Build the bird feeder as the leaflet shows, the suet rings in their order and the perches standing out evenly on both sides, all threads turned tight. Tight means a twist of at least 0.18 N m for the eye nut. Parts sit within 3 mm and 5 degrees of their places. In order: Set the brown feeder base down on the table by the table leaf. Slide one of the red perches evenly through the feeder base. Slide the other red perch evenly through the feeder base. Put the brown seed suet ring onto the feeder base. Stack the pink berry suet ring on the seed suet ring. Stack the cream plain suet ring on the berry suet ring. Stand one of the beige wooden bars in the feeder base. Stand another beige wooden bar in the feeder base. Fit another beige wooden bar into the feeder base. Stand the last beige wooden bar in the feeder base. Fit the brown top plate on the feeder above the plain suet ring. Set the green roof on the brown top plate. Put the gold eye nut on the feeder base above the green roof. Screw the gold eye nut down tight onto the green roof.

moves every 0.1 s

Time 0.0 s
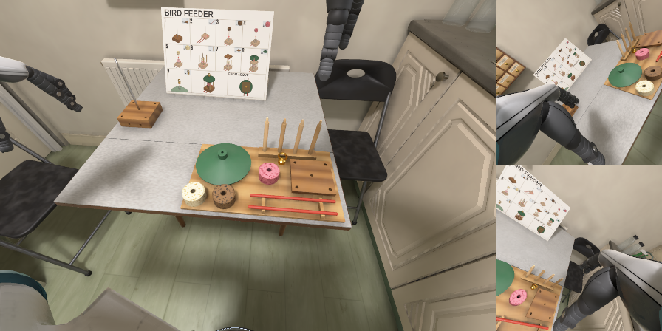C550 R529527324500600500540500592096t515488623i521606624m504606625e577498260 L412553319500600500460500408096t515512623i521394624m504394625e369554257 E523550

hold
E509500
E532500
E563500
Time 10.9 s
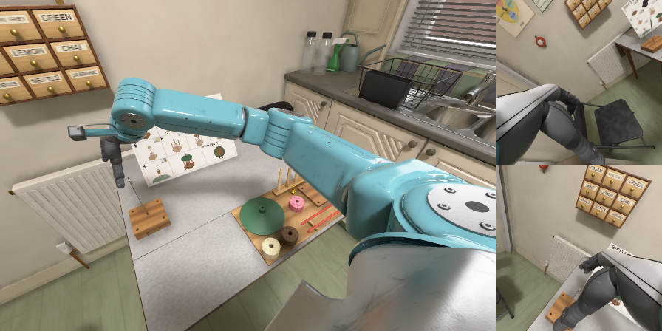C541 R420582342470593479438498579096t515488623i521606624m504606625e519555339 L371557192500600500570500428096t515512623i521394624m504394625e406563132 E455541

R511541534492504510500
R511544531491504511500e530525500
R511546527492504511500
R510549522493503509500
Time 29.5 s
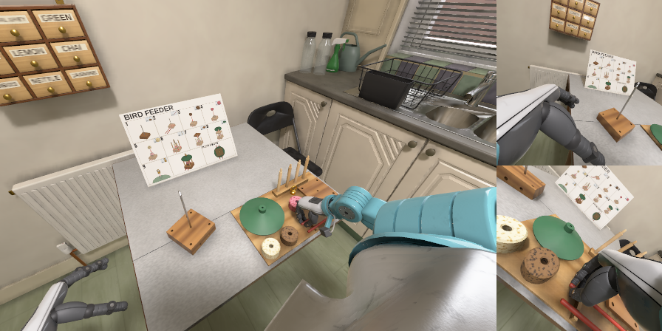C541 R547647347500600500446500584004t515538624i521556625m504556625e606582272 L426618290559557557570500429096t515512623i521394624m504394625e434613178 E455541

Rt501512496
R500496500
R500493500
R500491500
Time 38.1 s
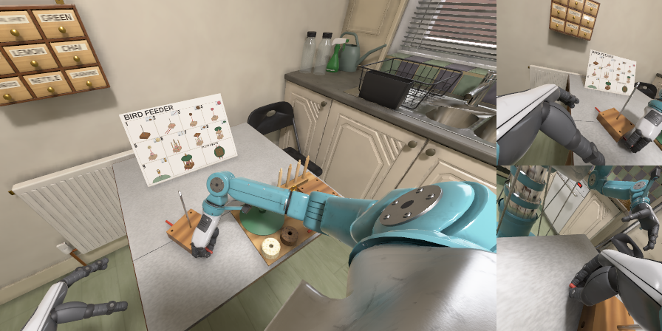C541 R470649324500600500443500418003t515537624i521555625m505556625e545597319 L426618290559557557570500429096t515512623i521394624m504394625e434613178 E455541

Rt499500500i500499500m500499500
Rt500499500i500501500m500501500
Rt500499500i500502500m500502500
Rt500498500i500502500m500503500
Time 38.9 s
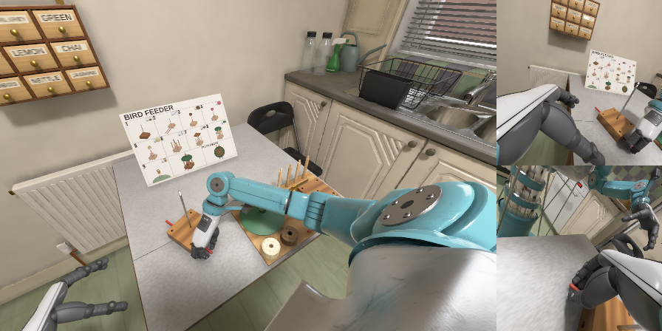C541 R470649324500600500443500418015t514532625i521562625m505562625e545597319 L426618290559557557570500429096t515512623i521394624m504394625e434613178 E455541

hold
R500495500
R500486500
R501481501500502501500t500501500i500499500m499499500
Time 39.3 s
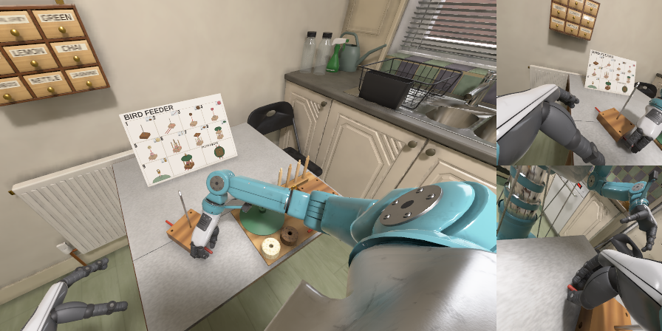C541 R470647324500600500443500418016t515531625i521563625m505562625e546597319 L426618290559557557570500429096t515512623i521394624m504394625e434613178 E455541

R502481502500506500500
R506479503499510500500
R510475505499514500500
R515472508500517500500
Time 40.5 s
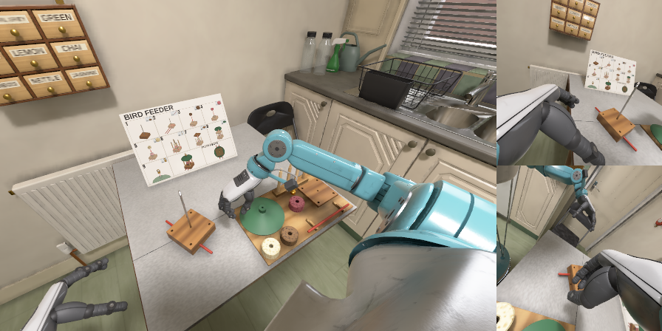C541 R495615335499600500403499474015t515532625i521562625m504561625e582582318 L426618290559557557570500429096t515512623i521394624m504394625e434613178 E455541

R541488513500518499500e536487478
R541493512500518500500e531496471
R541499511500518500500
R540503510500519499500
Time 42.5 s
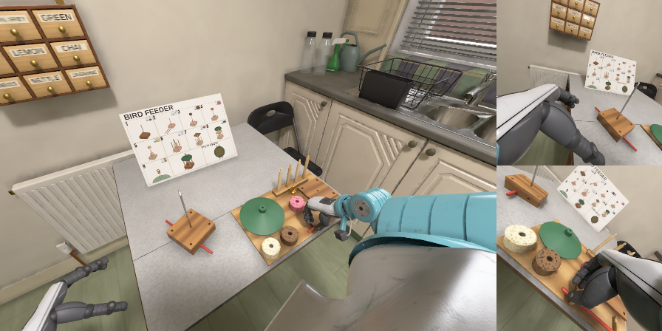C541 R552640340499600500446500584015t515532625i521562625m504561625e592596254 L426618290559557557570500429096t515512623i521394624m504394625e434613178 E455541

R500505500500501500500
hold
R500500500
hold
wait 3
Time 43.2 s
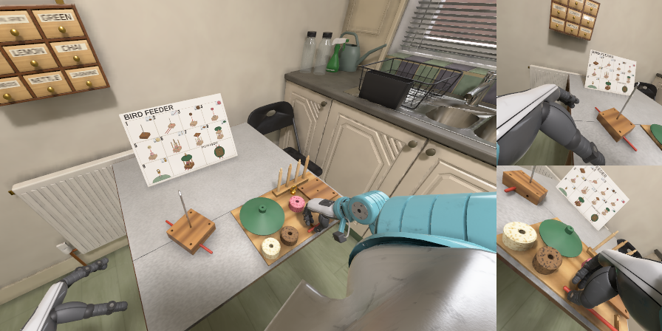C541 R552641340499600500447500585015t515532625i521562625m504561625e592597254 L426618290559557557570500429096t515512623i521394624m504394625e434613178 E455541

R499505500
R499511499500499499500
R499513499
R500511500
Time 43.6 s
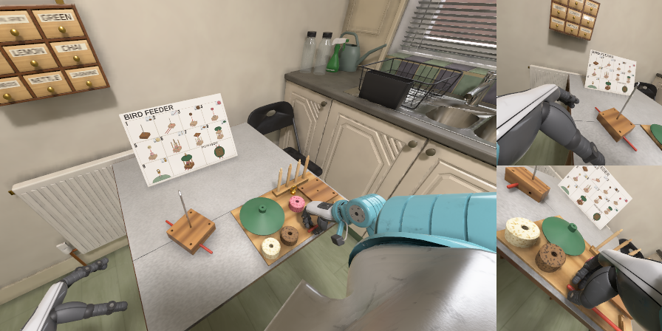C541 R552645340500600500446500584015t515532625i521562625m504561625e591597254 L426618290559557557570500429096t515512623i521394624m504394625e434613178 E455541

R500507501
hold
hold
Rt500503500i500497500m500498500
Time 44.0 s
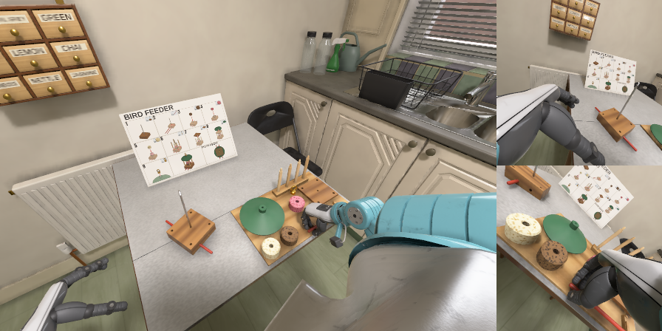C541 R552647340500600500446500584014t515532625i521561625m504561625e590598254 L426618290559557557570500429096t515512623i521394624m504394625e434613178 E455541

Rt500506500i500495500m500496500
Ri500495500m500496500
Rt500505500i500494500m500495500
Rt500501500i500499500m500495501
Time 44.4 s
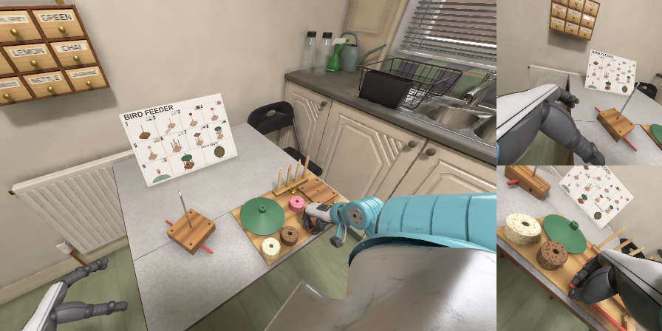C541 R552647340500600500446500584005t515536625i521557626m504557626e590598254 L426618290559557557570500429096t515512623i521394624m504394625e434613178 E455541

Rt500503499i500498499m501500500
Rt501508497i500495498m501499499
Rt501513495i500492497m500498497
Rt501514495i500491497m500496498
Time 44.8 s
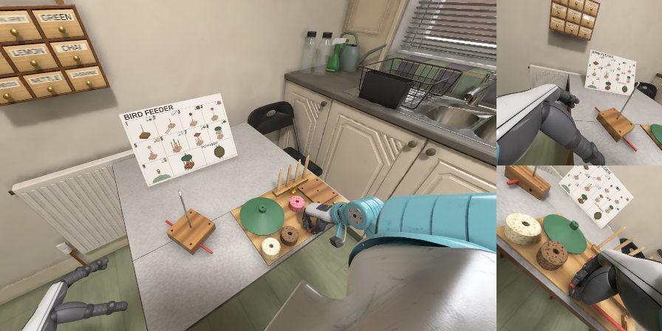C541 R552647340500600500446500584004t515538624i521556626m504557625e590598254 L426618290559557557570500429096t515512623i521394624m504394625e434613178 E455541

Rm500496498
Ri499490496
R500496500
R500492500
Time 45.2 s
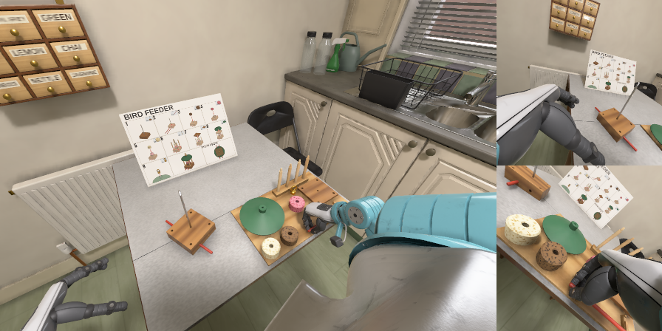C541 R552645340500600500446500584003t515538624i521556625m504557625e591598254 L426618290559557557570500429096t515512623i521394624m504394625e434613178 E455541

R500491500
R500492500
R500495500
R500498500
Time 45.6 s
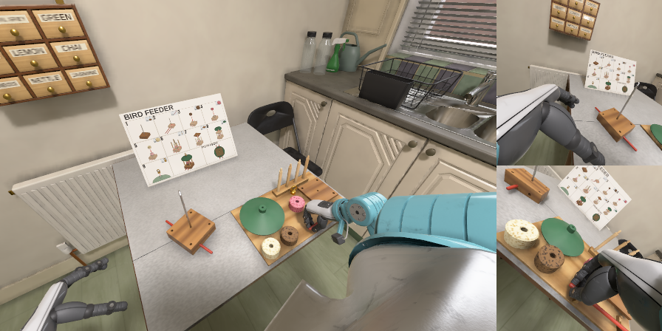C541 R552643340500600500446500584003t515538624i521556625m504557625e592597254 L426618290559557557570500429096t515512623i521394624m504394625e434613178 E455541

hold
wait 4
R500494500500498500500e500499501
R500489500500495500500
R499486499500490500500
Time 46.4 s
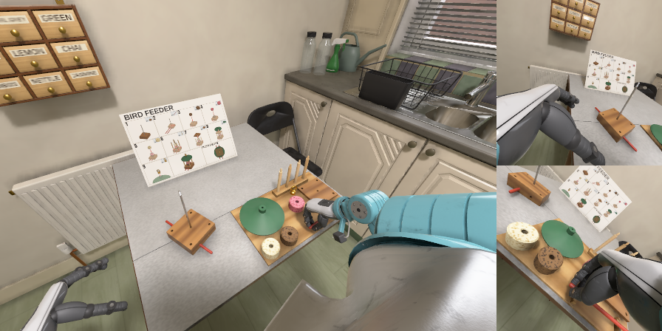C541 R551641340500600500443500582003t515538624i521556625m504557625e592596255 L426618290559557557570500429096t515512623i521394624m504394625e434613178 E455541

R500486498500486500500
R499486497500483500500
R498487496500482500500
R496488495500481500500
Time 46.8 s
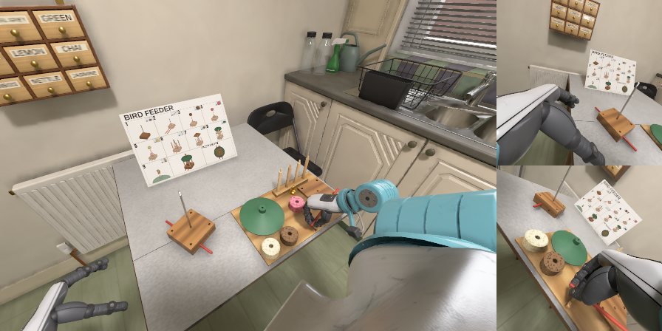C541 R551635339501600501425500567003t515538624i521556625m504557625e600590260 L426618290559557557570500429096t515512623i521394624m504394625e434613178 E455541

R495490494500481501500t502513496i499491497m500495498
R494492493500481501500
R493493492500481500500
R491493490500481500500
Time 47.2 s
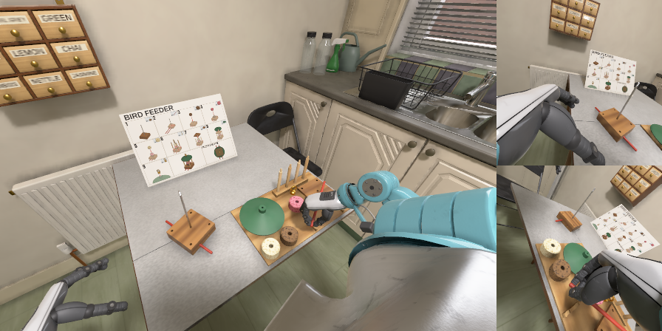C541 R548631336500600501410500543003t515538624i521556626m504557625e604585265 L426618290559557557570500429096t515512623i521394624m504394625e434613178 E455541

R490494489500481500500
R489496488500481500500
R488497487500480500500
R487497486500480500500
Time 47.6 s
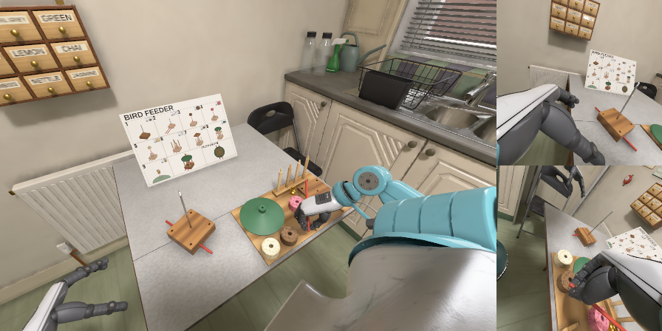C541 R544629331500600501401500515003t515538624i521556626m504557625e606581270 L426618290559557557570500429096t515512623i521394624m504394625e434613178 E455541

R486498486499481500500
R485499486499481500500
R484500485500481500500
R484500484500481500500
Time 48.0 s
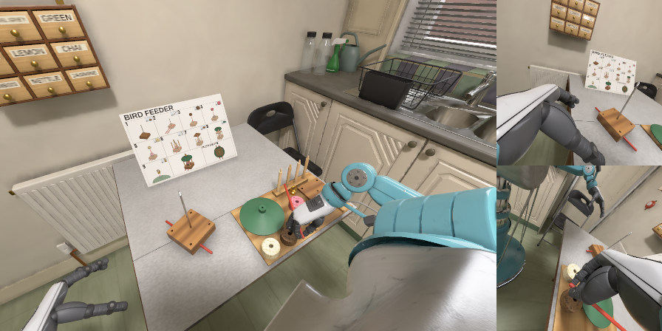C541 R537628324500600501401500486003t515538624i521556626m504557625e607580277 L426618290559557557570500429096t515512623i521394624m504394625e434613178 E455541

R484501483500481500500
R483503484500481501500
R482504484500481501500
R481505483500481500500
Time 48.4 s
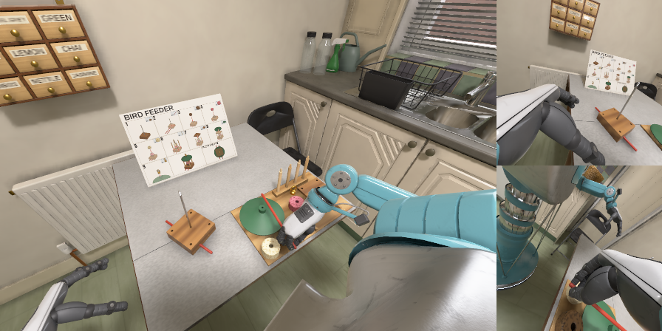C541 R530630317499600501409500459003t515538624i521556626m504557625e606579286 L426618290559557557570500429096t515512623i521394624m504394625e434613178 E455541

R480507483500481500500
R479510483500481500500e487505526
R478515484500481500500e483509526
R477524486500482500500e478514523
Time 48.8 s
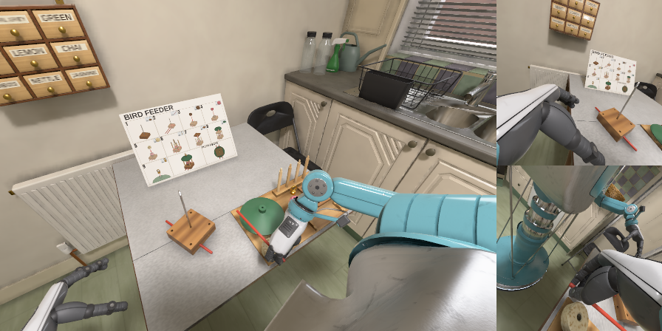C541 R521634310500600502424501434003t515538624i521556626m504557625e600581297 L426618290559557557570500429096t515512623i521394624m504394625e434613178 E455541

R477531490499484501500e473520517
R480533496499487501500
R485529501500491500500
R488518504500494500500
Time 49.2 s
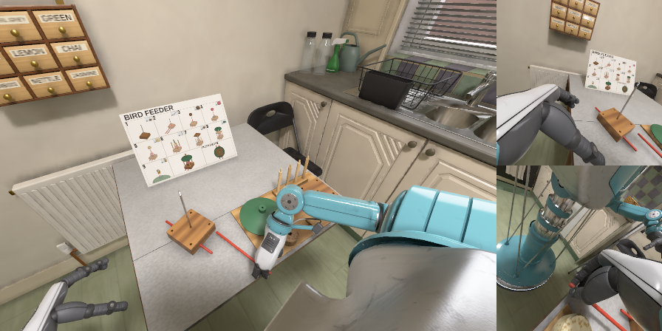C541 R512647308499600501439500421003t515538624i521556626m504557625e589589303 L426618290559557557570500429096t515512623i521394624m504394625e434613178 E455541

R491507505500496501500
R495502504
hold
hold
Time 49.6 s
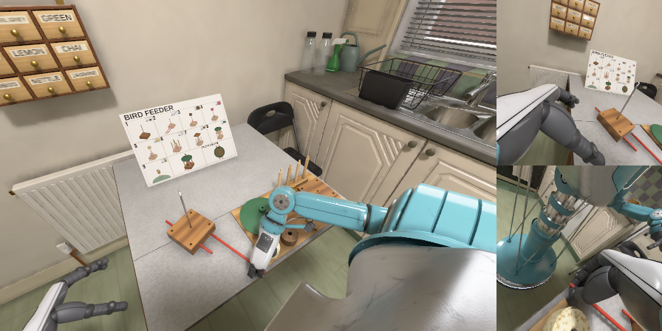C541 R510649310499600501442500419003t515538624i521556626m504557625e586592304 L426618290559557557570500429096t515512623i521394624m504394625e434613178 E455541

hold
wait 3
R500500500500499499500
R499500500500498499500
R499500501500498499500
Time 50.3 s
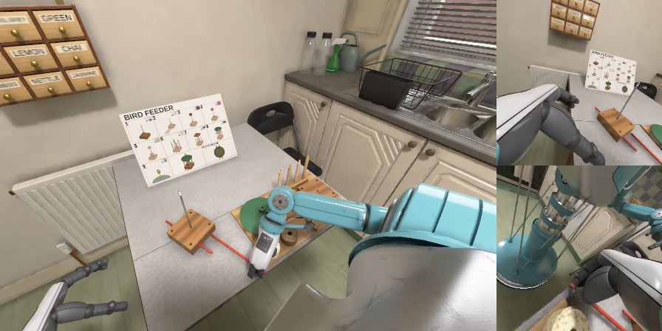C541 R510650310500600501443500418003t515538624i521556626m504557625e585592305 L426618290559557557570500429096t515512623i521394624m504394625e434613178 E455541

R499500501499498499500
hold
hold
hold
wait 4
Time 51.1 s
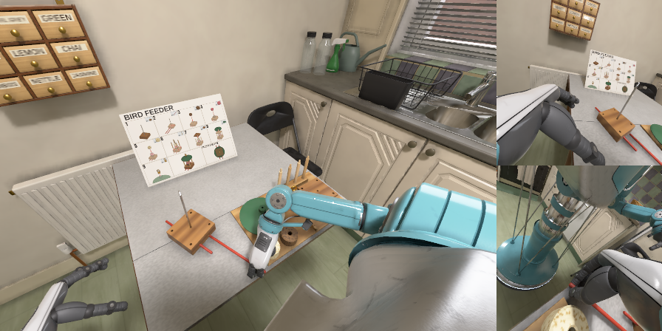C541 R510650310500600500444500417003t515538624i521556626m504557625e584592305 L426618290559557557570500429096t515512623i521394624m504394625e434613178 E455541

R498499501
R495499503
R494500504
R494500504
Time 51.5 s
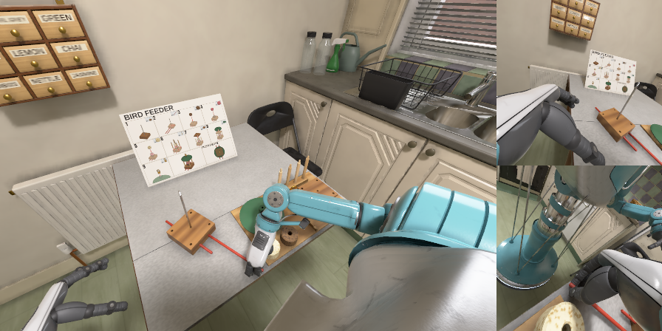C541 R508649311500600500444500417003t515538624i521556626m504557625e582593306 L426618290559557557570500429096t515512623i521394624m504394625e434613178 E455541

R496500503
hold
hold
R500500500
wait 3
R495500504
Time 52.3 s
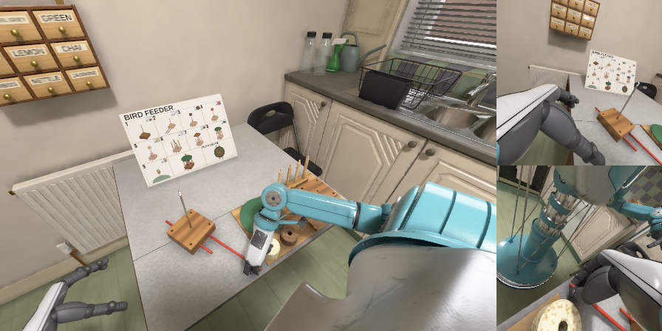C541 R507649312500600500444500417003t515538624i521556626m504557625e581593307 L426618290559557557570500429096t515512623i521394624m504394625e434613178 E455541

R489500507
R483500511
R479500513
R477500515t503512496m501495497
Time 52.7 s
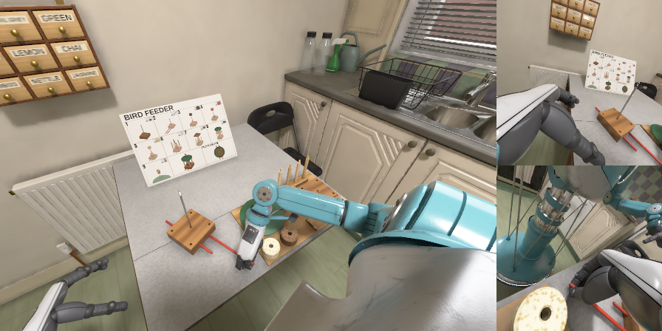C541 R500650316501600500444500417003t515538624i521556626m504557625e574596309 L426618290559557557570500429096t515512623i521394624m504394625e434613178 E455541

R474500516
R474500517
R474500517
R474499517
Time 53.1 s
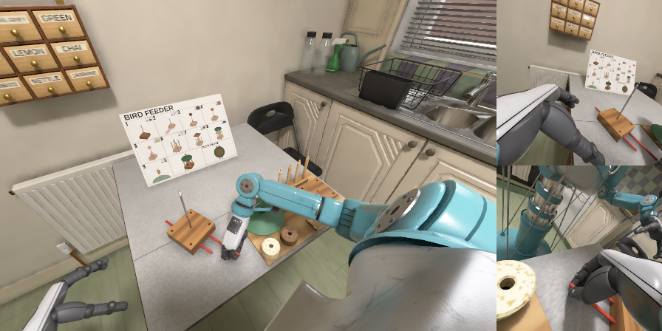C541 R490650324501600499444500417003t516538624i521556626m505556625e562598314 L426618290559557557570500429096t515512623i521394624m504394625e434613178 E455541

R473499517
R474500516
R477500515
R483500512
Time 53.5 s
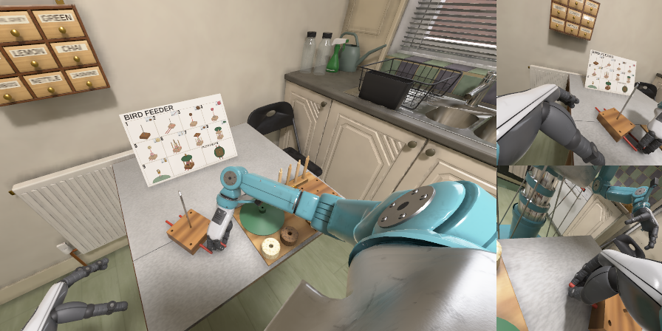C541 R479649331501600499444500417003t516538624i521556626m505556625e549598317 L426618290559557557570500429096t515512623i521394624m504394625e434613178 E455541

R488500508
R493500504
hold
hold
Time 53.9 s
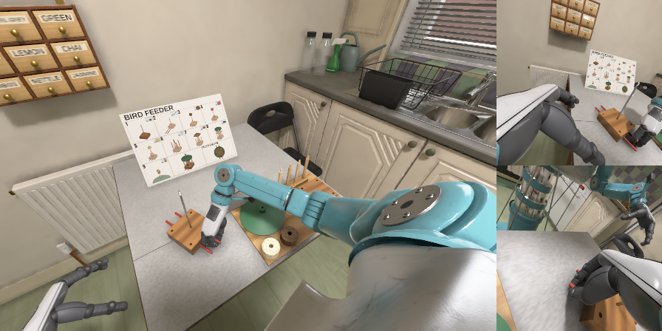C541 R475650333501600500444500417003t516538624i521556626m505556625e545597318 L426618290559557557570500429096t515512623i521394624m504394625e434613178 E455541

hold
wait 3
Rt501506498i500495498m500498499
Rt501500500i500499500m500499500
Rt500499500i500501500m500501500
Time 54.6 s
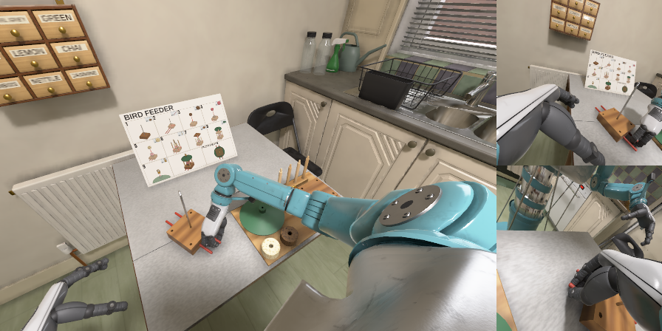C541 R475650333500600500444500417006t516536625i521556626m505557625e545597318 L426618290559557557570500429096t515512623i521394624m504394625e434613178 E455541

Rt500499500i500502500m500502500
Rt500499500i500503500m500503500
Rt500498500i500503500m500503500
Rt500495500i500505500m500504500
hold
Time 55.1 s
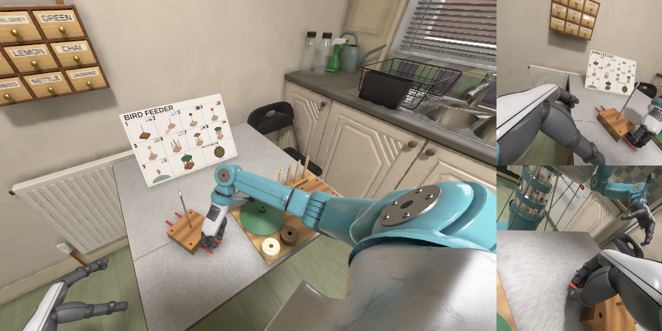C541 R475650333500600500444500417012t516534625i521560626m505561625e545597318 L426618290559557557570500429096t515512623i521394624m504394625e434613178 E455541

Rt499497500
hold
R500495500
R500486500
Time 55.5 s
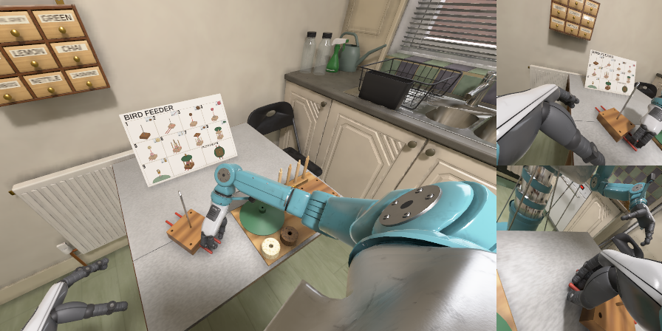C541 R475649333500600500444500417017t515531625i521563626m505562625e545597319 L426618290559557557570500429096t515512623i521394624m504394625e434613178 E455541

R501480500499501500500t500496500i500504500m500505501
R503479500498504499500t500490500i500510500m500511501
R507476501496509497500t500485499i500515499m500515500
R514471501494512496500t500483500i500517500m500516500
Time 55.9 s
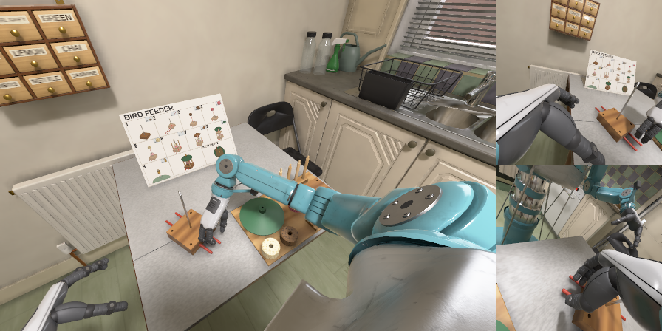C541 R477639333502600497439499421035t515522625i521572626m504572626e548596320 L426618290559557557570500429096t515512623i521394624m504394625e434613178 E455541

R520468501493514497500t500483500i500516500m500516500
R525468501492515496500
R530470501492516496500e529495499
R534473502492516496500
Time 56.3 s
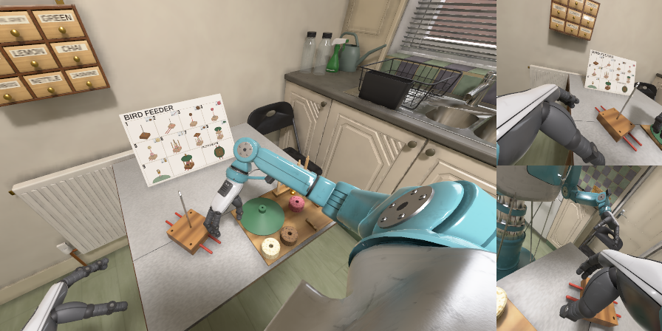C541 R487626333505599486423495437067t515506625i522588626m504588626e559593320 L426618290559557557570500429096t515512623i521394624m504394625e434613178 E455541

R539478503491516496500
R543483504491515495500
R544491504492515495500
R544500504492516496500
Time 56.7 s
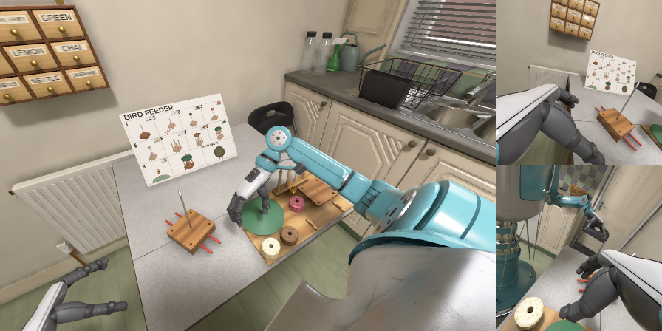C541 R505618333506596472410494457068t515505625i522588626m504588626e576588317 L426618290559557557570500429096t515512623i521394624m504394625e434613178 E455541

R543508504492516496500
R542516504492515495500
R538523504492515495500
R535528504492515495500
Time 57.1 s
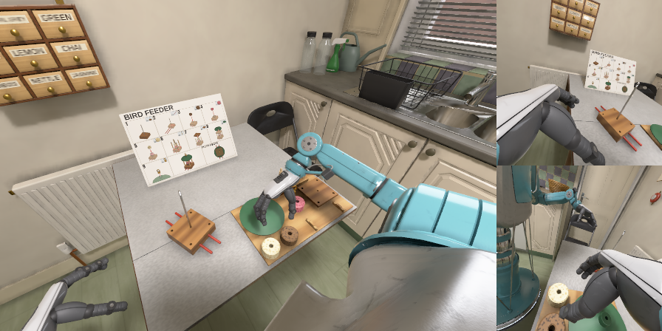C541 R523624334503591460402495481068t515505625i522588626m504588626e589586307 L426618290559557557570500429096t515512623i521394624m504394625e434613178 E455541

R530529503493514496500
R522527502494512496500
R513522501496509497500
R506516501498505498500
